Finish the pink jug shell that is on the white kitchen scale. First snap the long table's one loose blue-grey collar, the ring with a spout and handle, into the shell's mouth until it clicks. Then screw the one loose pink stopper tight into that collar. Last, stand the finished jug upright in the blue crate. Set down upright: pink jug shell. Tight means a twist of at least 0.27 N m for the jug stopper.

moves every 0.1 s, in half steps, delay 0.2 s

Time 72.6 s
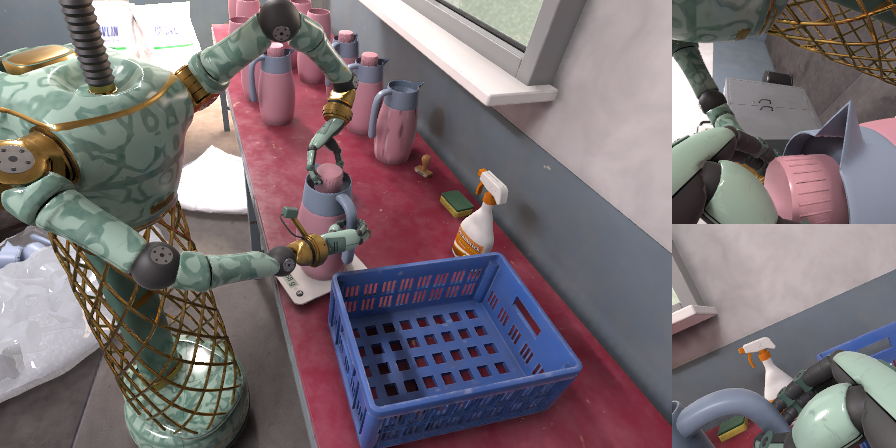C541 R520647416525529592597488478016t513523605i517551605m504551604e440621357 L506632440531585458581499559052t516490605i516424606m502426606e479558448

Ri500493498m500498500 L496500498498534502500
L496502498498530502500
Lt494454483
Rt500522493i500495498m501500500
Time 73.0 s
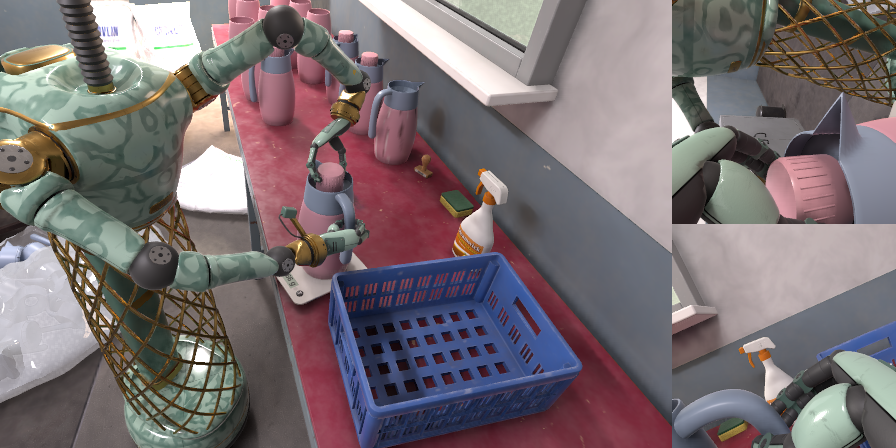C541 R519647416525529592597488478016t514521605i517550604m504549604e440621357 L507632440523585453591498541052t520492604i515426606m502428606e481561448

Lt492454483
Ri500497499
Rm499498499 L488500497
hold
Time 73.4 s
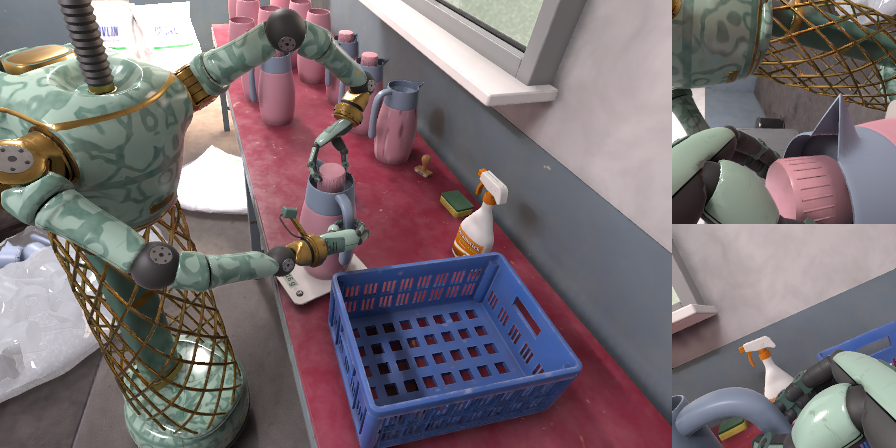C541 R519647417525529592597488478013t514523604i517547603m504549604e440621357 L507632440522585452592498538052t518492604i515426606m502428606e481561448

Lt493454483i502528495m503513497
Rt501518495i501497499
hold
hold
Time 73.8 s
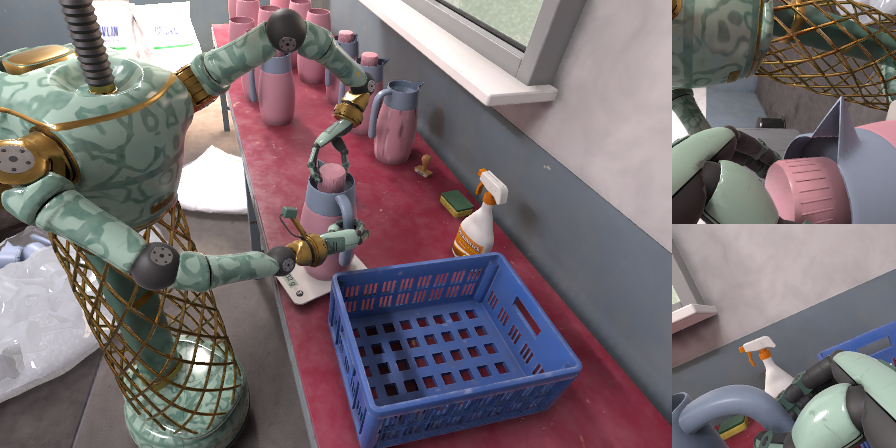C541 R519647417525529592597488478009t514524604i517546603m503548603e440622357 L507632440522585452592498538052t516492604i515426606m501428606e481561448

Lt493454483
Rt500509498i500499500 L492500500498500504500
Rt499500500i499500500 L496500500498484504500
Rt500499500i500502500m500502500 L496500498498482502500
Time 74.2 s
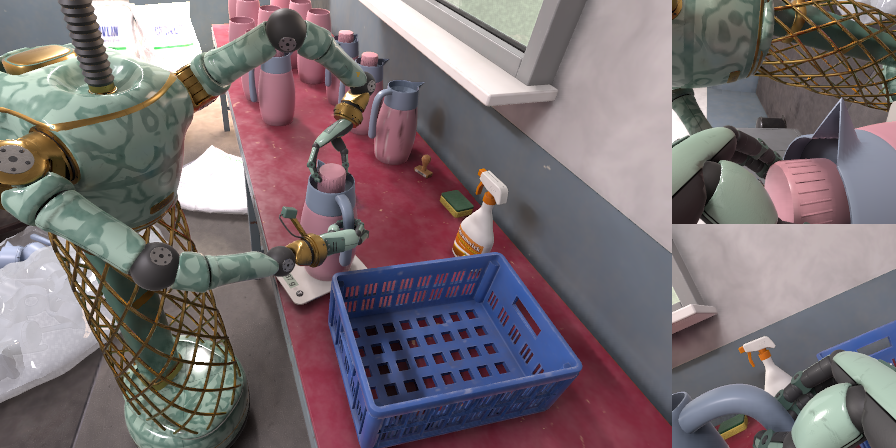C541 R519647417525529592597488478009t514524604i518545603m503548603e440622357 L507632440522585452592499539052t514492604i515427606m501428606e481561448

Rt500498500i500503500m500503500 L496498498500492500500
R491492490t500498499i500505500m500505500
R486488471t499495499i500510501m500510501
R475484451t499489499i500517502m500516501 Lt506455485m502517497
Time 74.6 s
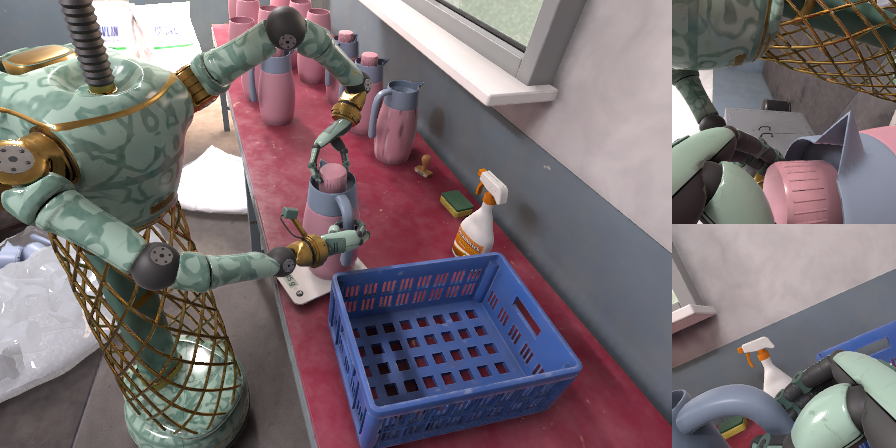C541 R520647416525529592597488478016t514519605i518547603m503550603e440621356 L508632440525585454587501549053t505491604i518426606m503425606e480560449

R458480438t498491500i500515502m500513502 Lt511456485
R433482452t498494500i500510501m500508501 L496492500t514457486m501519497
R407488481t499500500 L496476500
R396490502t500503500i500502500m500502500 L496452500t514456485i498527495m499518497
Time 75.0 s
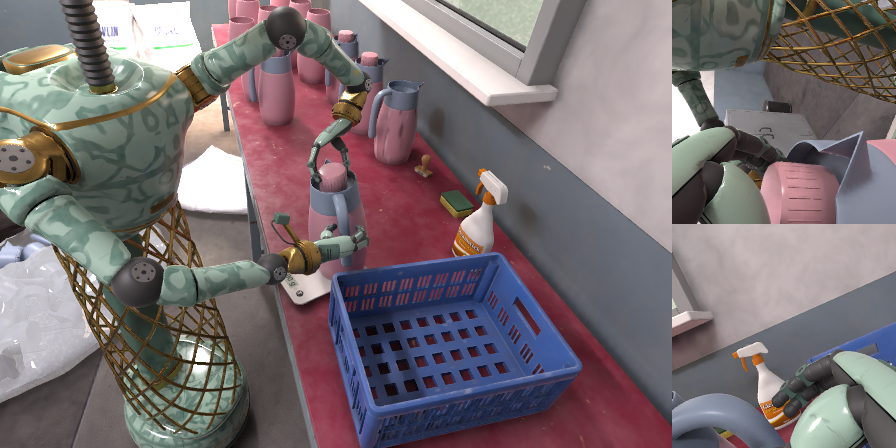C541 R514644406525529592597488477044t513508604i518564605m503565605e432623342 L508631440524585454588501548052t501490603i519427606m505424605e480560449

R394490506t500504500 L494432500
R408492505i500501500 L494424500t512455484i497527495
R432496506e448526499 L496424498
R460498502500500500500e470514504 L498436498t511454483m499517497
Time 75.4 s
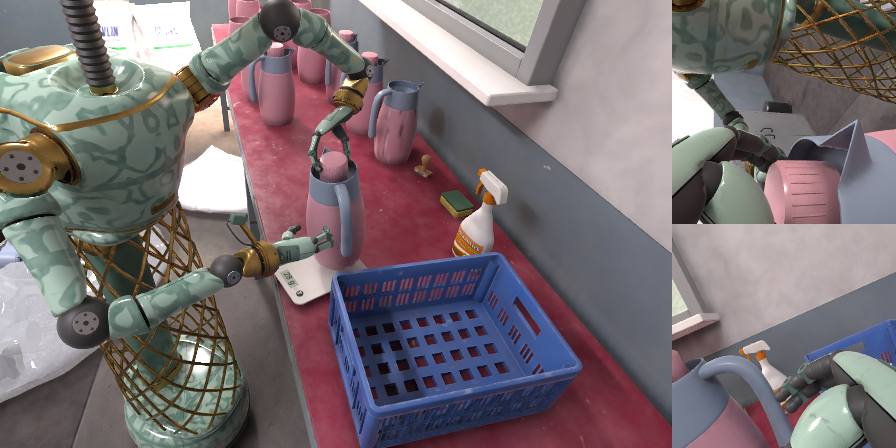C541 R493642405526530592597488477044t513510604i518567605m503568605e413635337 L507620440525585454588500548052t506491604i520426606m505425605e475554448

R484500501 L500452498
L500470498
hold
hold
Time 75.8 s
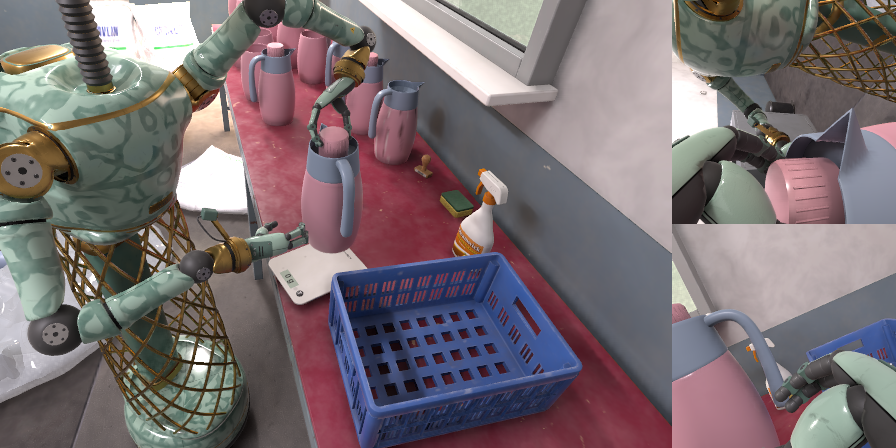C541 R486642405526530592597488477044t513511604i518567605m503568605e408637338 L508607440525585454588500548053t512490604i519425605m504425605e472551449

hold
hold
hold
hold
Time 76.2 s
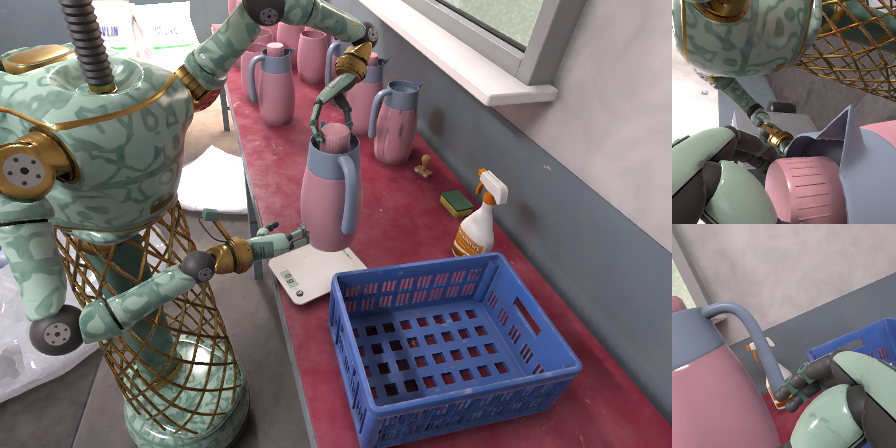C541 R487642405525530592597488477044t513511604i518567605m503568605e408637338 L508607440525585454588500548053t513490604i519425605m504425605e472550449

hold
hold
Lt506455483i498530495
R496494500 L494490500
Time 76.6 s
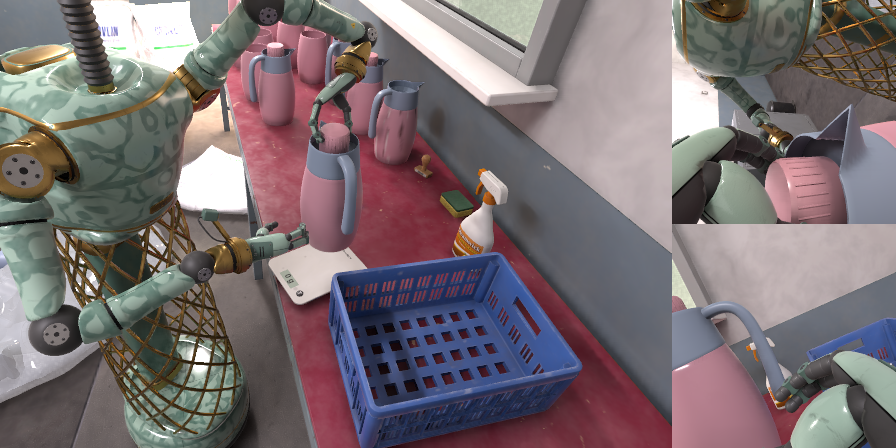C541 R486642405525530592597488477044t513511604i518567605m503568605e408637338 L508607440525585454588500548053t513490604i519425605m504425605e472551449

R496480500e506478498 L494476498e502484502
R496462500e506460498 L496462498e504468502
R496450500e506452498 L496452500e506460502
R496448500e508452498 L494448500e504460502
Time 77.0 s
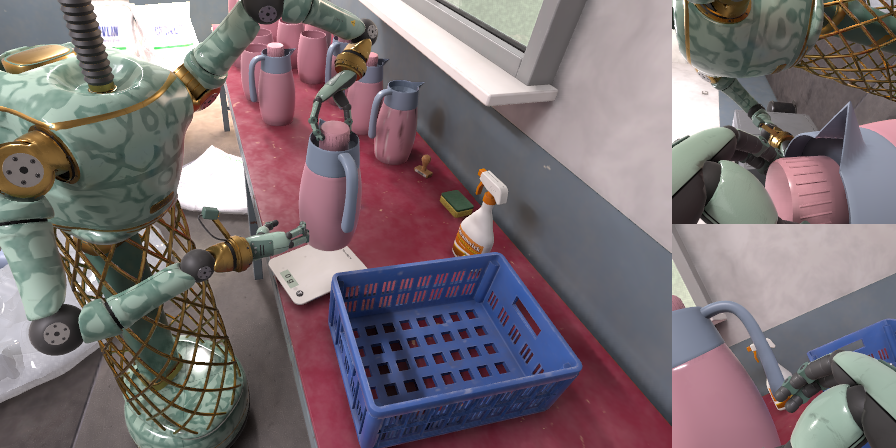C541 R487639405525530592597488477044t513511604i518567605m503568605e409633338 L508604440525585454588500548053t515491604i518425605m504425606e471546449

R496456500e506454498 L496454500e504462500
R496460498e504456500 L496458498e506464500
R496458498e504456500 L496458498e506464500
R496460500e506456500 L496460498e506464500
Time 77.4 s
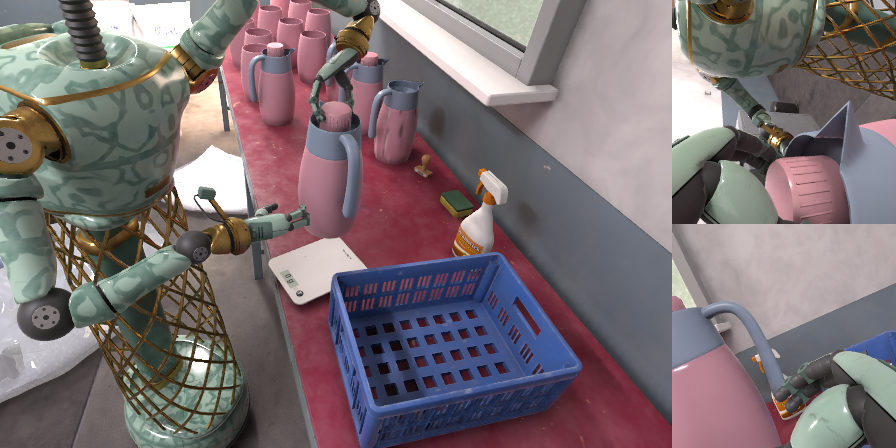C541 R486628405525530592597488477044t513511604i518567605m503568605e409623338 L508593440525585454588500548053t515491604i518425605m504425605e471537449

R496470500e504458502 L496470500e510468499
Re504476502 L494486500e510484501
hold
hold
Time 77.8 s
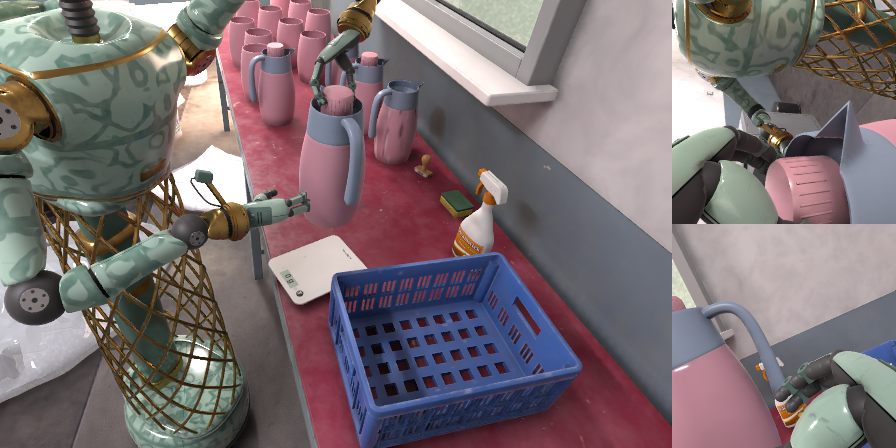C541 R486621405525530592597488477044t513511604i518567605m503568605e408616338 L508586440525585454588500548053t515491604i518425605m504425605e472529449

L496496498
hold
Lt502455483i498529495
hold
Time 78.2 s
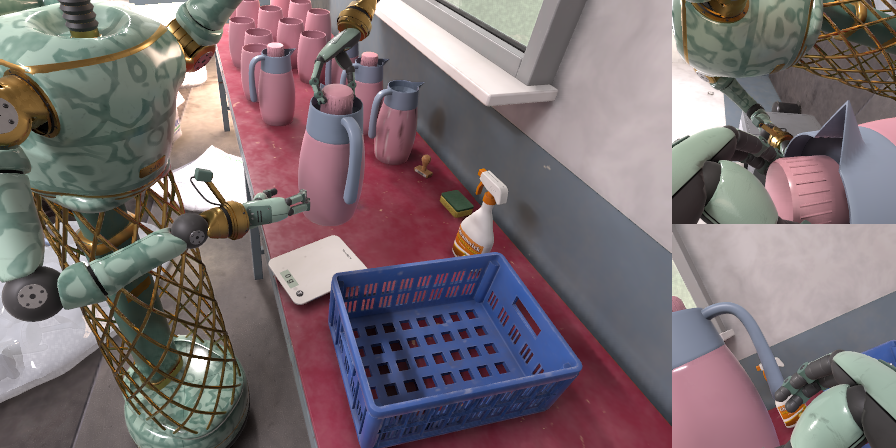C541 R487621405525530592597488477044t513511604i518567605m503568605e408616338 L508586440525585454588500548053t515491604i518425605m504425605e472530449

hold
hold
hold
hold
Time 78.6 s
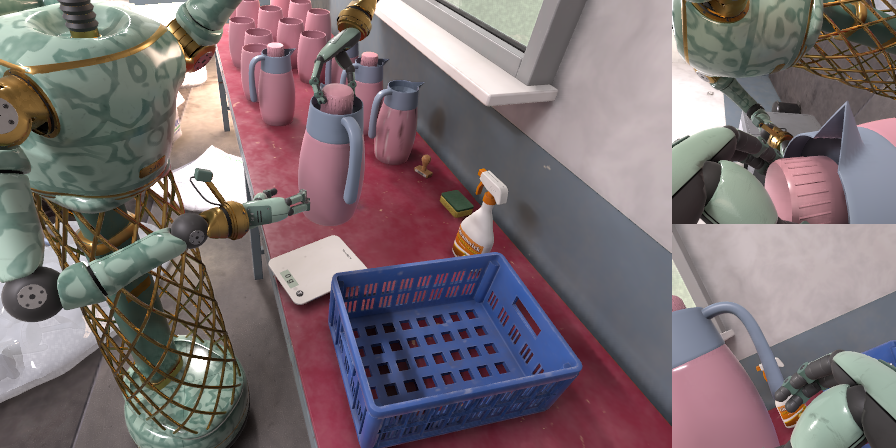C541 R486621405525530592597488477044t513511604i518567605m503568605e408616338 L508586440525585454588500548053t514491604i517425605m503425605e471529449

hold
hold
hold
hold
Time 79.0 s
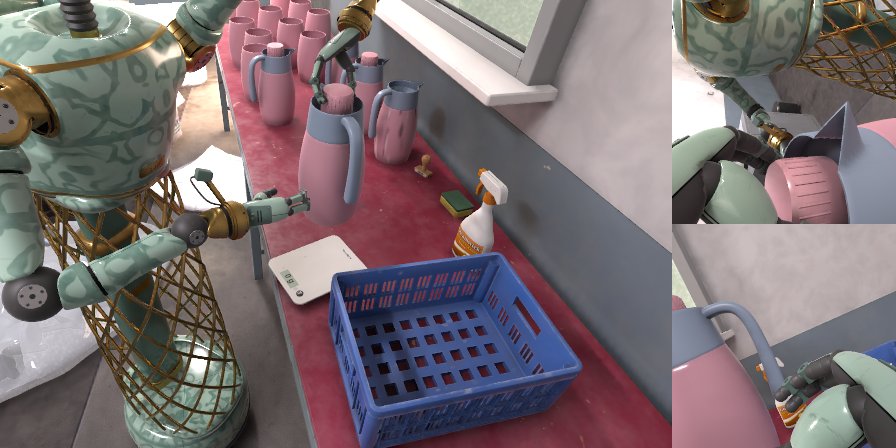C541 R487621405525530592597488477044t513511604i518567605m503568605e408616338 L508586440525585454588500548053t514491604i517425605m503425605e472529449

hold
L505498482500494500500
L514498461500486498500
L525498440500478498500
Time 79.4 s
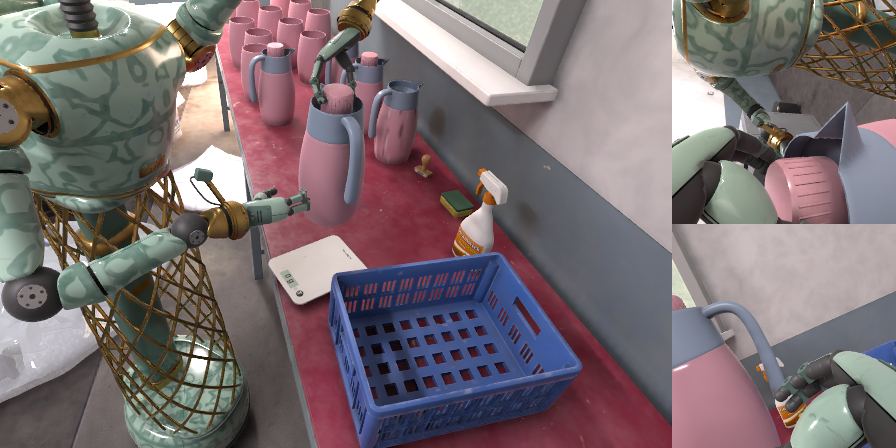C541 R486621405525530592597488477044t513511604i518567605m503568605e408616338 L508586439526585455587500550053t514491604i517425605m503425605e472530448

L532498424498472500500
L537498416498468500500
L539498412500468498500
L539498412500466498500
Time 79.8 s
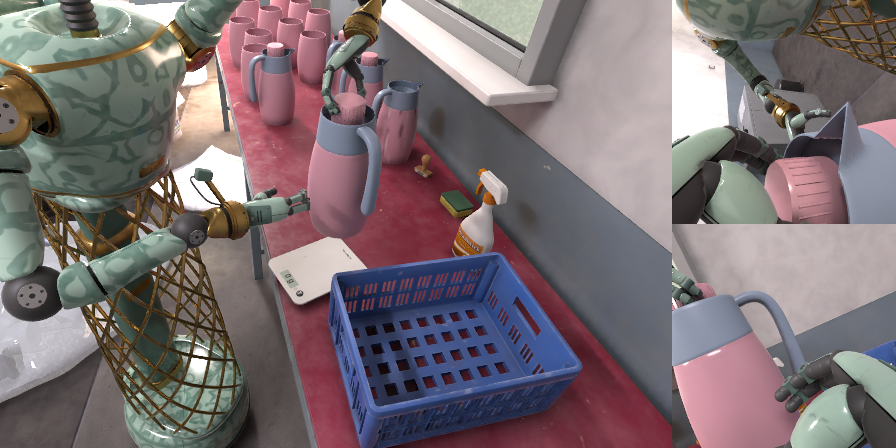C541 R487621405525530592597488477044t513511604i518567605m503568605e408616338 L515586426533585459577500563053t514490604i517425605m503425605e471531440

L539498414498466498500t502455483i500529495
L539498414498466498500
L541498411498466498500
L541498411498466498500
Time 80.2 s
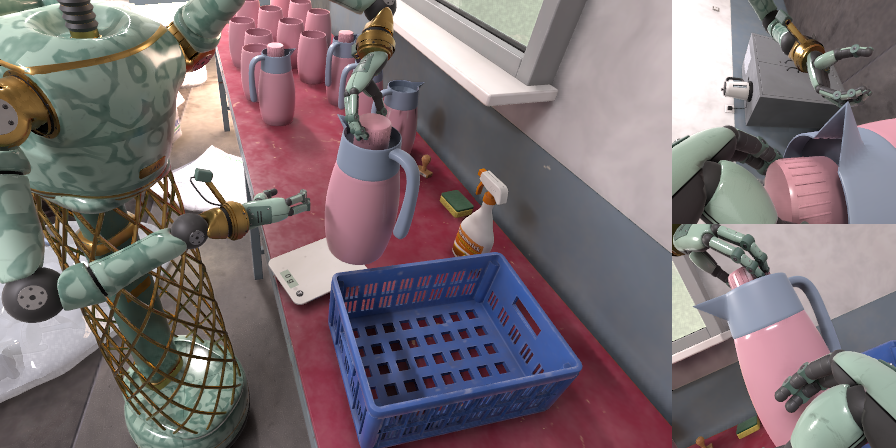C541 R487621405525530592597488477044t513511604i518567605m503568605e408616338 L525587407542585469559499581053t513490604i518425605m503425605e470535431

L541498411498466498500
L539496416498468498500
L534496424498472498500
L525498442498478498500
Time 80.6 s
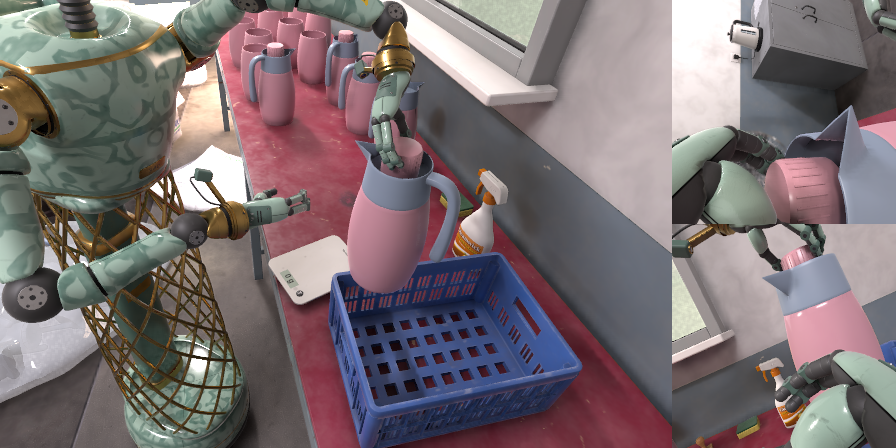C541 R487621405525530592597488477044t513511604i518567605m503568605e408616338 L536587388549585481537499593053t512490604i519425605m504425605e472542423

L516498461500484498500
L505496484
L496498498
L492498504498500498500t506455483
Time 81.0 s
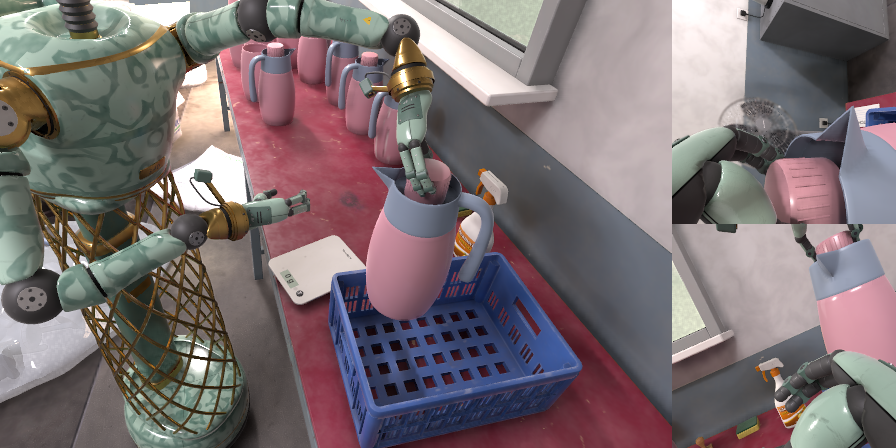C541 R487621405525530592597488477044t513511604i518567605m503568605e408617338 L542587376551585489523499597053t511490604i519425605m504425605e475550422

hold
hold
L492500504500500498500
hold
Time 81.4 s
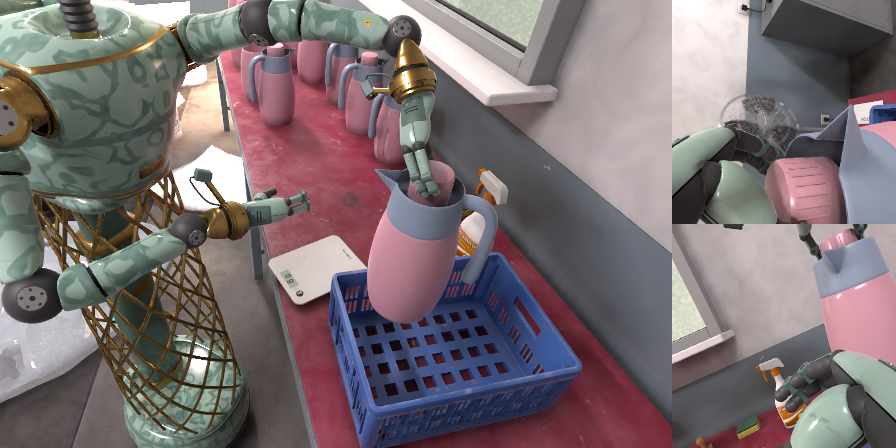C541 R486621405525530592597488477044t513511604i518567605m503568605e408616338 L542587376551585488523500597053t513490604i519425605m504425605e475550422

hold
hold
hold
hold
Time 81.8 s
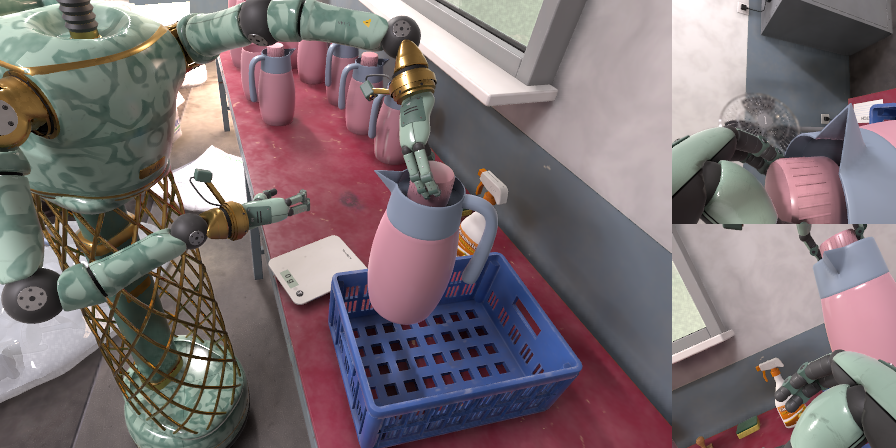C541 R487621405525530592597488477044t513511604i518567605m503568605e408616338 L542587376552585488523500597053t513490604i519425605m504425605e475549421

hold
L490518505
L490540507
L492562506
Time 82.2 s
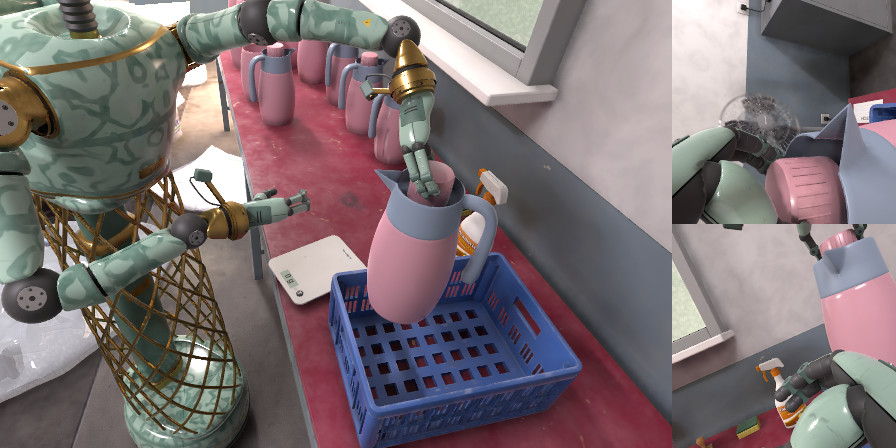C541 R486621405525530592597488477044t513511604i518567605m503568605e408616338 L542587376552585488523500597053t513490604i519425605m504425605e475549421

L492576506
L490584505498500498500
L490588507
L492588506
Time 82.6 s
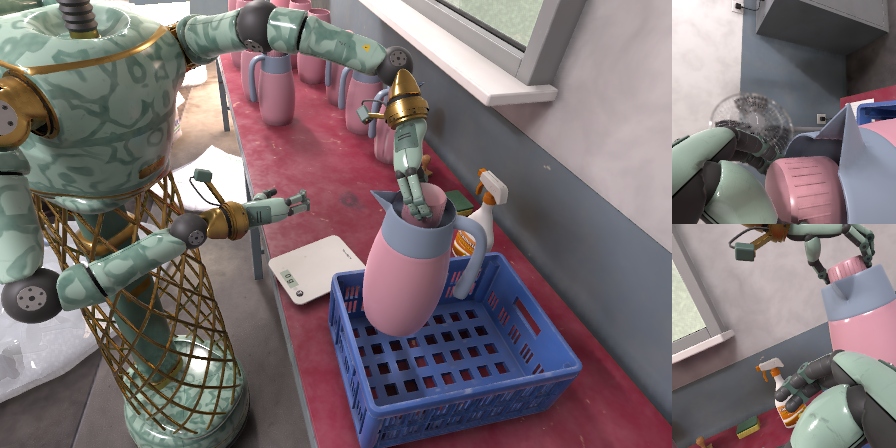C541 R486621405525530592597488477044t513511604i518567605m503568605e408616338 L542602377552585488523500597053t513490604i519425605m504425605e475553419

L494584504
L494580504
L492572504
L492552504
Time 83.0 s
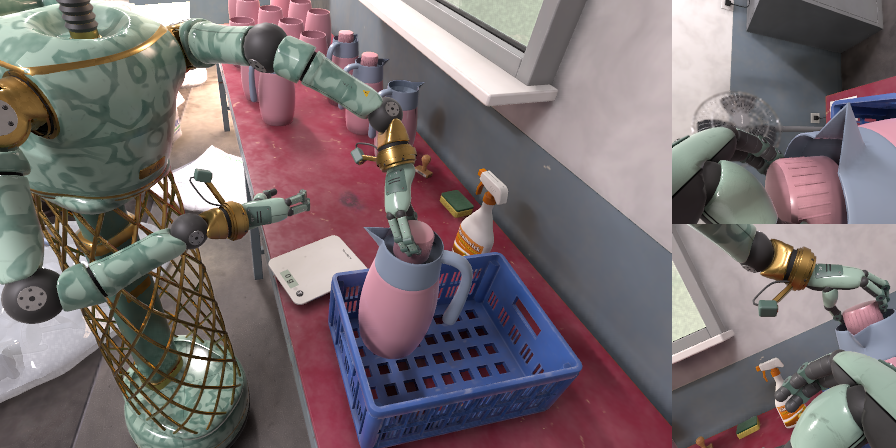C541 R486621405525530592597488477044t513511604i518567605m503568605e408616338 L541621377552584488523500597053t513490604i519425605m504425605e478563419

L492532502
L492520502
L492512504
L492504504
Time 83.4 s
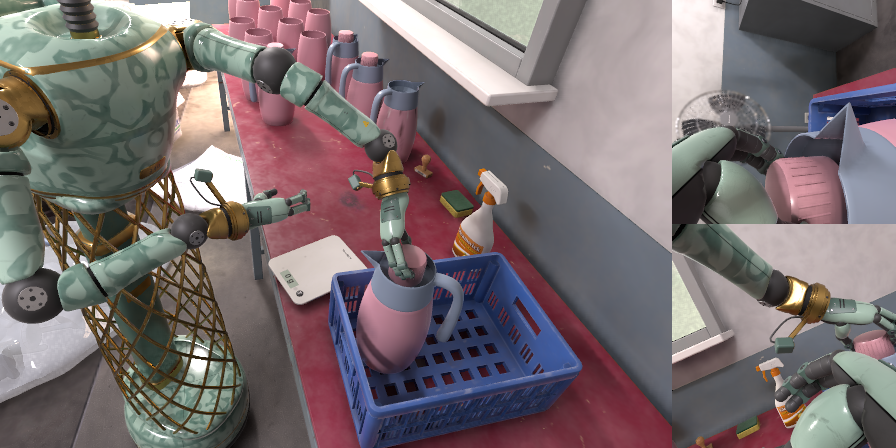C541 R487621405525530592597488477044t513511604i518567605m503568605e408617338 L541632377552584488523500597053t513490604i519425605m504425605e479569419

hold
L494502502
hold
hold
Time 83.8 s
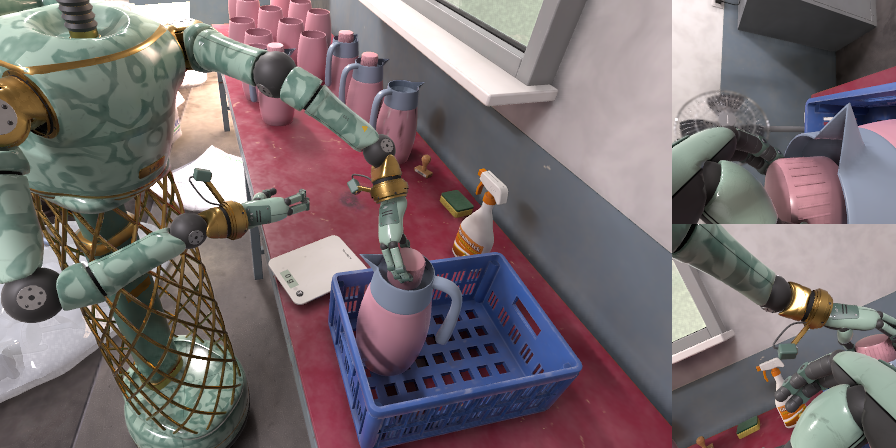C541 R486621405525530592597488477044t513511604i518567605m503568605e408616338 L541633377553584487523500597053t513490604i518425605m504425605e480570420

Lt503464491i498522498m501512498
Lt501487499i499508500m500504500
Lt500501500i500499500m500499500
Lt500501500i501498500m500498500
Lt500502499i501496500m500496500
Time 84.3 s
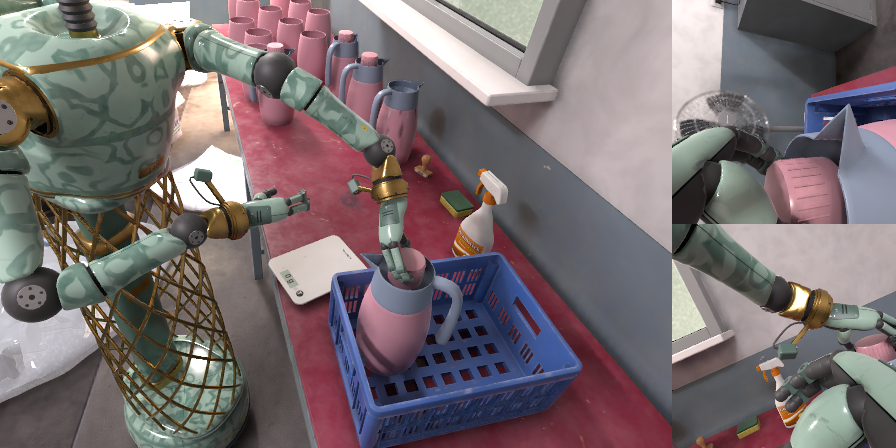C541 R486621405525530592597488477044t513511604i518567605m503568605e408616338 L541634377553584487523500597056t512493605i518424605m503425606e480570420

Lt501503499i500496500m500495500
Lt501515499i500492500m500489500
Lt501516499i500493500m500490500
Lt500509500i500495500m500495500
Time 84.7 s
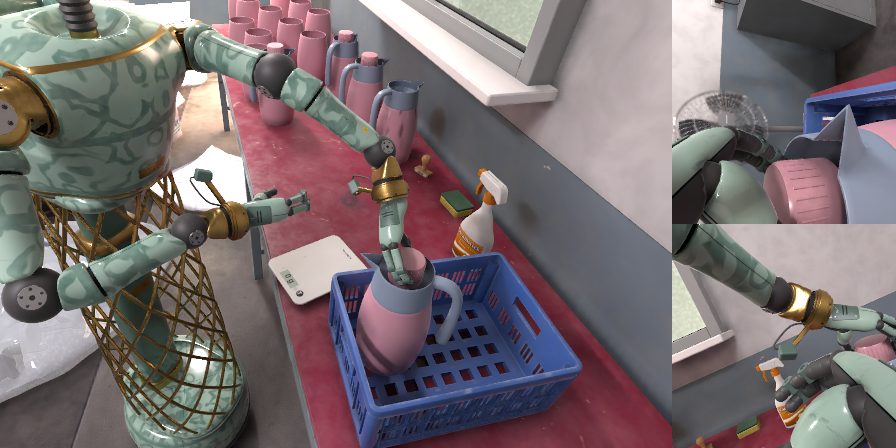C541 R487621405525530592597488477044t513511604i518567605m503568605e408616338 L541634377552584487523500597069t513499604i518418605m503418606e480570420

Lt500500501m500501500
L494496504t500496501m500504500
L494478502i499499500
L492456506i499500500
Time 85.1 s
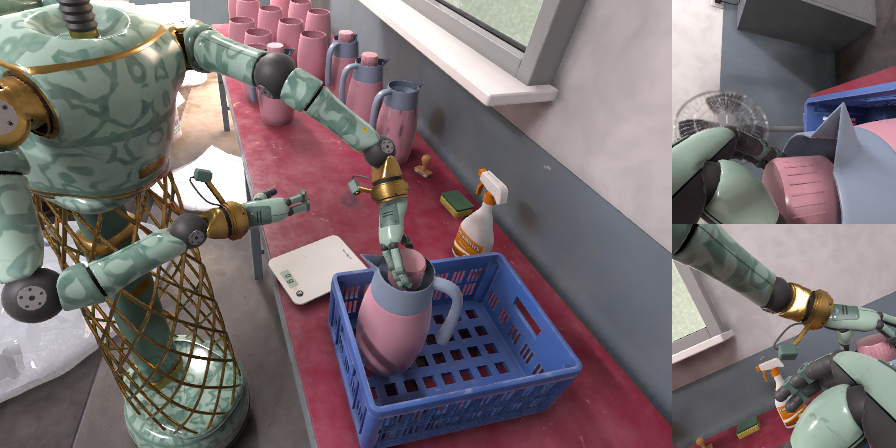C541 R486621405525530592597488477044t513511604i518567605m503568605e408616338 L541634377553584487523500597080t513507604i518414605m503414606e480570420

L481444521i500502500e490444499
L466446540i500503500e486422509
L450458561e488412527
L436470578e484418533
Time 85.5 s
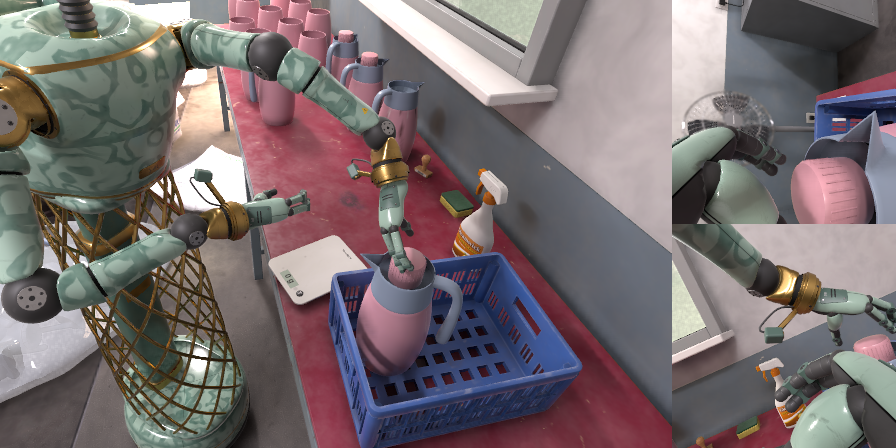C541 R486621405525530592597488477044t513511604i518567605m503568605e408616338 L538623381553584488523500597076t513505604i518416605m503416606e477557419

L433478582500500502500
L436482578
L451486561
L466490540
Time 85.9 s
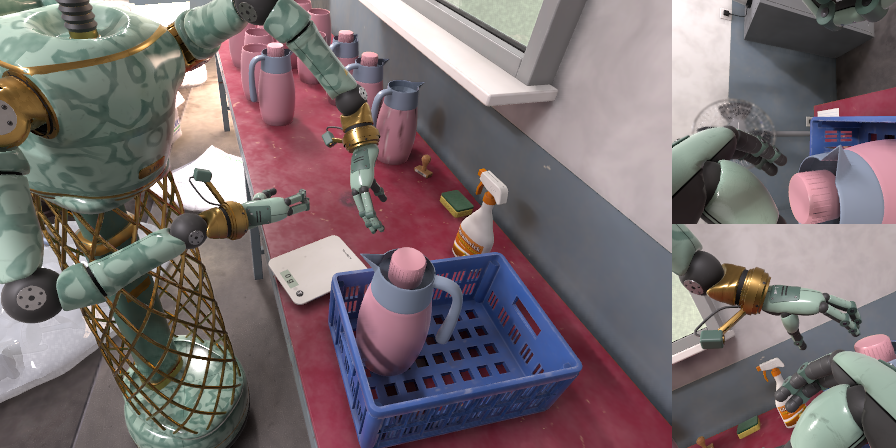C541 R486621405525530592597488477044t513511604i518567605m503568605e408616338 L525617397553584487523501597076t513505604i517417605m503416606e472540426

L481496521
hold
hold
hold
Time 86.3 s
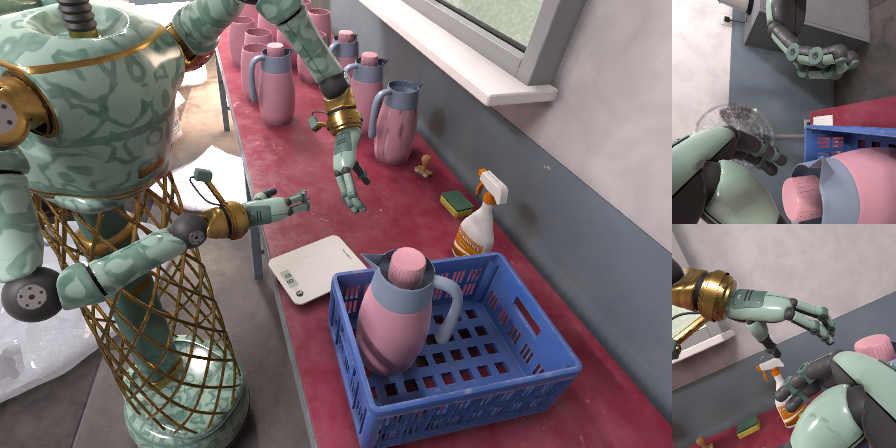C541 R486621405525530592597488477044t513511604i518567605m503568605e409616338 L521616403552584487523501597076t513505604i517417605m503416606e470537428

hold
hold
L496500502
L498500504
hold
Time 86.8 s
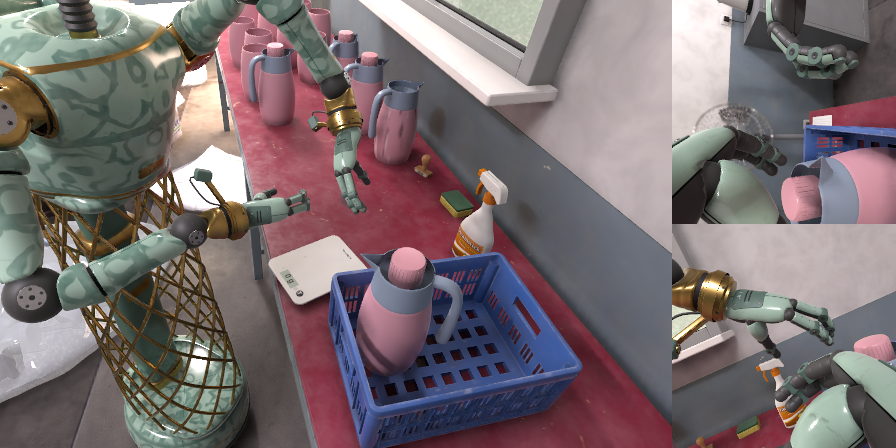C541 R486621405525530592597488477044t513511604i518567605m503568605e408616338 L521616403552584488523500597076t513505604i517417605m503416606e470537428

hold
hold
hold
hold
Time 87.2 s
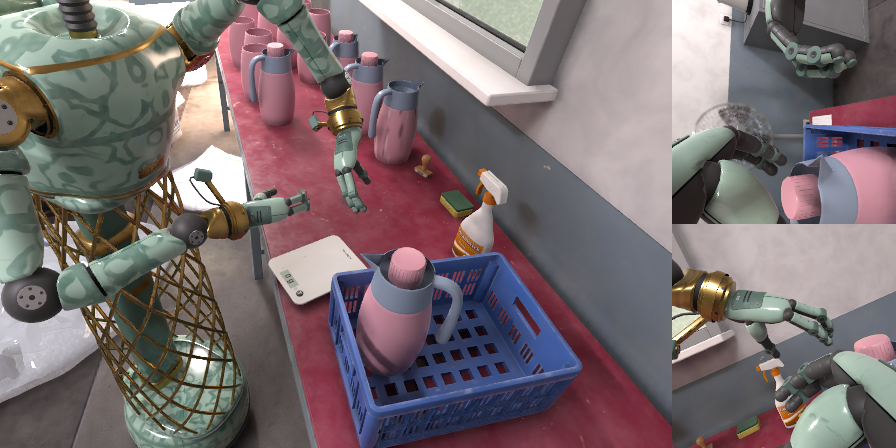C541 R486621405525530592597488477044t513511604i518567605m503568605e408616338 L521616403552584488523500597076t513505604i517417605m503416606e471537428

hold
hold
hold
hold
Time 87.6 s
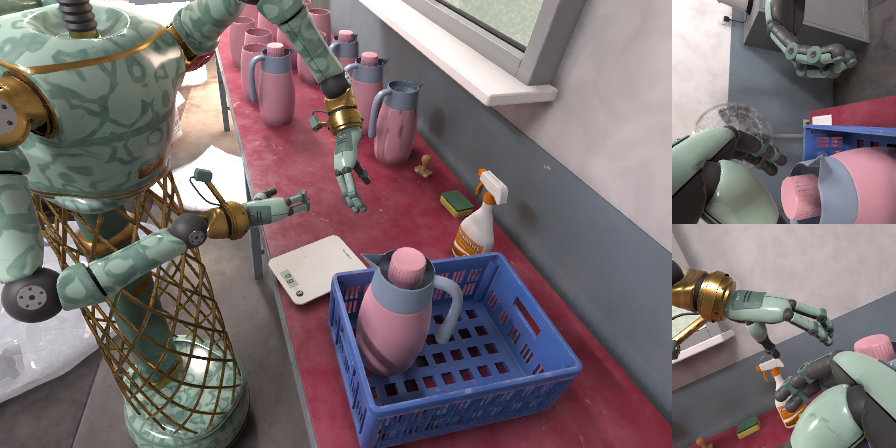C541 R486621405525530592597488477044t513511604i518567605m503568605e408616338 L521616403552584488523500597076t513505604i517417605m503416606e471537428

hold
hold
hold
hold
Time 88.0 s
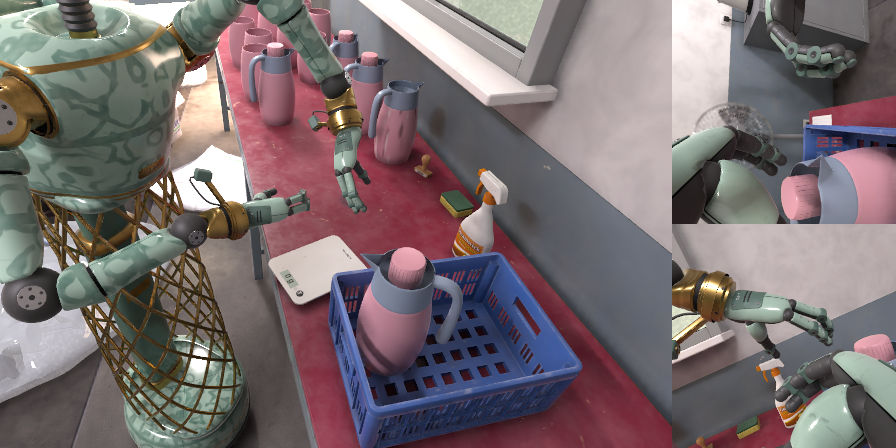C541 R486621405525530592597488477044t513511604i518567605m503568605e408616338 L521616403552584488523500597076t513505604i517417605m503416606e471537428

done
